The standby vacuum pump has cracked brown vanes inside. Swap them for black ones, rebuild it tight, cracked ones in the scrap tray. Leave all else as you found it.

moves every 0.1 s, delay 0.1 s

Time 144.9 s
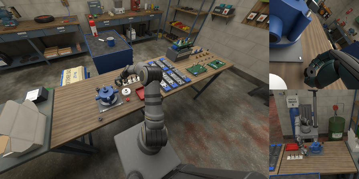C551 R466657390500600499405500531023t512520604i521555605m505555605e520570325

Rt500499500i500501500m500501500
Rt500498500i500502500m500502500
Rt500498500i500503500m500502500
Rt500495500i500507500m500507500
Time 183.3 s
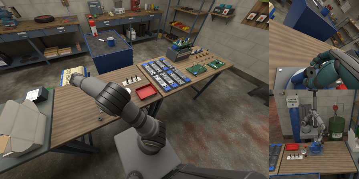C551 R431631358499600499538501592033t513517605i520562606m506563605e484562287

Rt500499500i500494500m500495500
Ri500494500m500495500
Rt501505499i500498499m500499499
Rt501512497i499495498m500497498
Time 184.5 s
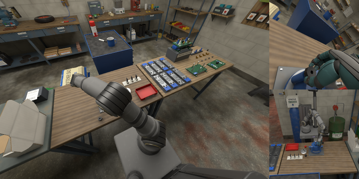C551 R431632358500600500512500599023t513520604i521555605m505556604e489558287

R500500500500438500500t501516496
R500500500500442501500t500512497i498493498m500496499
R501500501500445501500t500504499i499497499m500498499
R501500501500446501500t501499500i501500500m500499500
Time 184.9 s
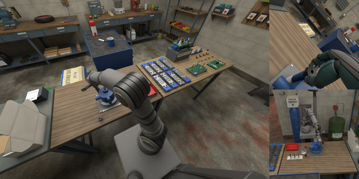C551 R431632357501600499443502582023t513521604i521557606m505557605e501552291

R500499502500455501500t501498500i501501500m500501500
R500498501500472502500t500497500i500501500m500501500
R500498501500496502500t500497500i499502500m500502500
R500499500499521501500t500494500i499506500m500506500
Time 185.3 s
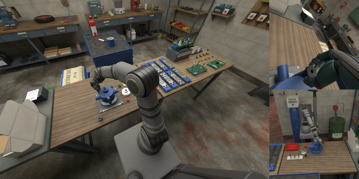C551 R431632357501600500410501544027t513519604i521559606m505558605e509553301

R500500500499540500500t500496500m500506500
R500499500499550500500
R499497501501555501500t499499500
R500497501501559501500t499505501i500494500m500496501
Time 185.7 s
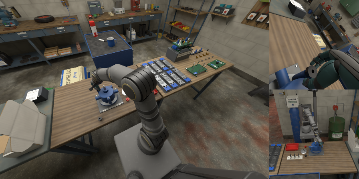C551 R431632357501600499424502564037t513515604i520564606m505564605e504552294

R500497502502565500500
R500496503503559500500t500505500i500494499
R501497503503541500500t500506500i500498500m501494500
R501497502t500506500m501494500
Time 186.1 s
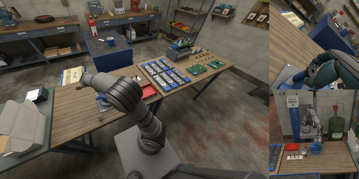C551 R431632357500600498487502599029t513519605i520559606m505561606e494555287

Rt500501500m500494500
R501499501t501504499i500498500m500498499
Rt501511497i499495499m499496498
R501500500500498500500t502518495i499492498m500493497
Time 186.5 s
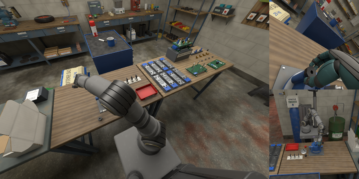C551 R431631358499600500505500600027t512519605i520558606m506557606e490557286

R501500501500479500500t502519495i499492498m500492497
R501500501500458500500i499492498m500491497
R501500501500444500500t501516496i499493498
R501500501500442500500t501518495i499492498
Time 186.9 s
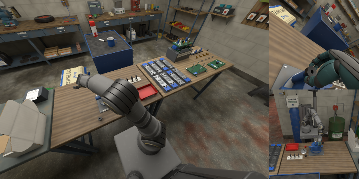C551 R431632358500600499487501599023t513521605i520556605m506557605e494555286

R501500501500443500500
R501500501501445500500
R501499501501445501500
R500500501500442501500
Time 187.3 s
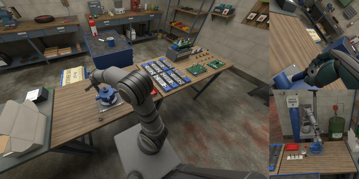C551 R431632357502600499430502572023t513521605i520556605m506557605e504552294

R500499501499436502500
R500499501499430502500
R500498501499427503500
R500499501499426503500
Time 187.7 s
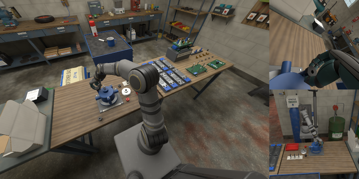C551 R431632357503600500401503511023t513521605i520556605m506557605e511557308

R500499501499426502500
R500498501499438501500
R501497501499460500500
R501497500499481500500
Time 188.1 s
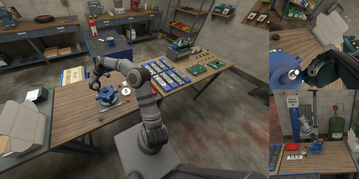C551 R431631357501600501423501436023t513521605i520556605m506557606e506573324

hold
Rt500513497i499496499m499494498
R500499500
hold
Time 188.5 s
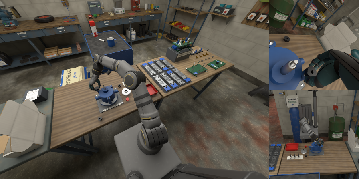C551 R431631357501600500434501425023t512521605i520556605m506557606e502578326

hold
R498491500
R494485499
R482493495500501500500
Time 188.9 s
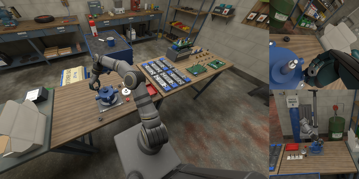C551 R431630357501600500434500425023t512521605i520556605m505557606e502578326

R469509491500505500500
R457529488501516501500
R451543487501529502500
R452553487502539502500t501515496i499494498m500492497
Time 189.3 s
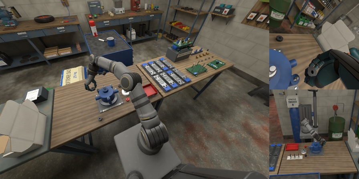C551 R422631355501600500430501428023t512521605i520556605m505557606e497580325

R457557489502543502500t501516495i499493498
R468555492502538502500t501518495m500491496
R479549494502529502500i499493498
R489538497
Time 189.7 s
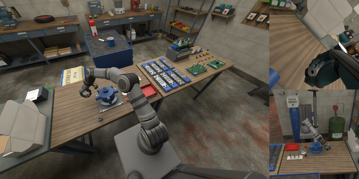C551 R408649351500600502407501464023t512521604i520556605m505557606e494579323

R496527499501509501500t501513497i499495499m500493498
R500517500t500504499i500498499m500498499
Rt500499500i500501500m500501500
Rt500499500i500501500m500501500
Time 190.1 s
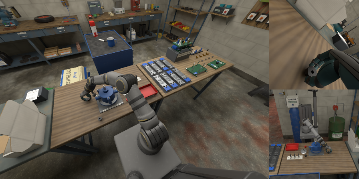C551 R405660350499600503402500479023t512521605i520556605m505557606e492581322

Rt500499500i500502500m500502500
Rt500498500i500503500m500502500
Rt501495500i500506500m500506500
Rt501494500i500506500
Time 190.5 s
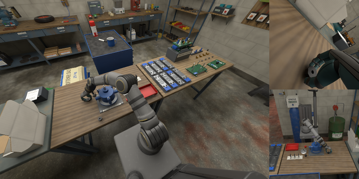C551 R405660350499600503402500479028t511519605i521558605m505560606e492581322

Rt501496500
hold
hold
hold
R501487500t500495500i499505500m500504500
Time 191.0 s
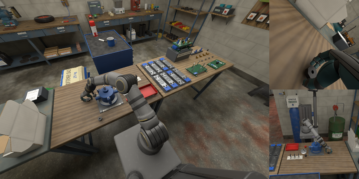C551 R405660350499600503402500479038t512514605i521564605m505565606e493581322

R503473501500502500500t500492500i499508500m500508500
R512455502500510500500
R523443503499520500500i500504500
R537439505499533500500
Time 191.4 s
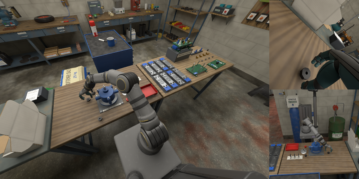C551 R407651351499600504401500484052t512507605i520571605m505572606e494577320

R548442506499544500500
R559450508498554500500
R565457508498559500500
R568467509498562501500
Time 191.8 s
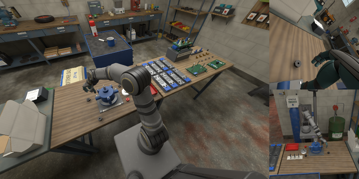C551 R422634353501600502406501533054t512506605i520572605m505573606e503558305

R566478510499561502500
R555495509499550502500
R540509507500537502500
R523517505500522500500
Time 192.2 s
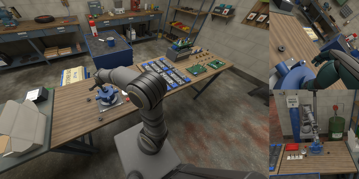C551 R442628355500600500443500582054t512506605i520572605m505573606e510549287

R511518502t500503500i500497500m500497500
R504514501t500505500i500495500m500495500
Ri500495500
R500504501t500504500i500495500m500495500
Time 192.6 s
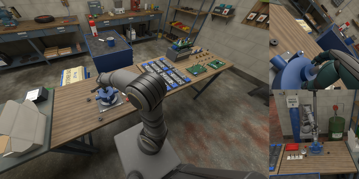C551 R446633356500600500455500589048t512509605i520569605m505570606e510548286

Rt500504500i500495500m500495500
Rt500504500i500495500m500494500
Rt500504500i500495500m500494500
Rt500499500i500495500m500494500
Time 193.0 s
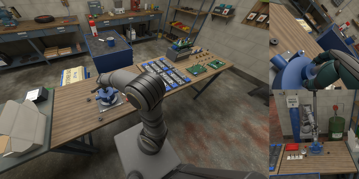C551 R446634356500600500455500589039t512512605i520564605m505564606e509549286

Rt501507499i500497500m500496499
Rt502522495i499491498m500491496
R501499500t503536489i498485496m500485494
R501494500t503537486i498483495m499483493
R501485501t503535488i498483495m499482494
R501474501t502529491i499485496m499485495
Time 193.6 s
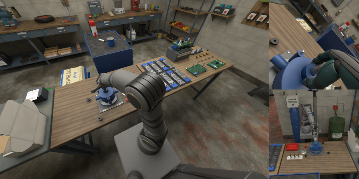C551 R446633356500600500455500589034t513515604i520561605m505562605e510549286

R501467501t502532489i498483495m500483494
R501462500t502536487i498482495m500482493
R501460500t503537485i498481494m500481492
R501462501
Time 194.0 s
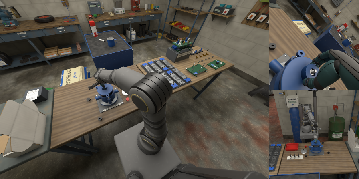C551 R446623356500600500455500589034t513515605i520561605m505562605e513548284

R501467501
R500476501
R500485500
hold
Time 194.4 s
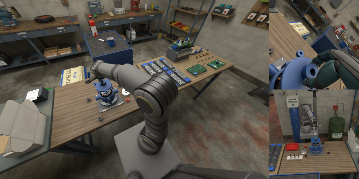C551 R446613356500600500455500589033t513515604i521561605m505562605e516547282

hold
hold
hold
R495490496500503500500
R488484488500507500500
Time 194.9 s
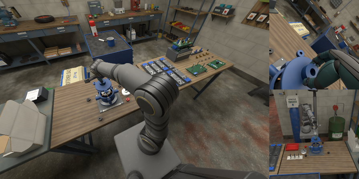C551 R446612356500600500455500589033t513515604i521561605m505562605e516547282

R472486474500514500500
R459497461499521500500
R450511453500526500500
R447523450500527500500
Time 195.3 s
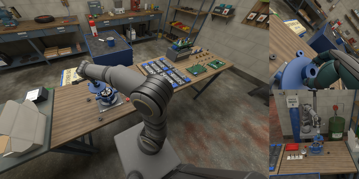C551 R437610347500600499471501596033t513515604i521561605m505562605e513547281

R448535451500527500500
R451543453500526500500
R455552457500524500500
R460558462500521500500
